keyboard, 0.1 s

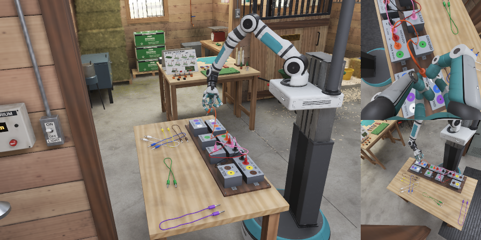R 160 688 1630, -13 77 -62, -59 44 67, 29, tips 0 28 100, 26 -8 108, 11 17 147, -15 12 148, -26 -8 108. Base. Camera 891, -2 42 91, 100 5 0

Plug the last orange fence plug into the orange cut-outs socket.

> d7 f4 w10 k2 e2 l2 x15
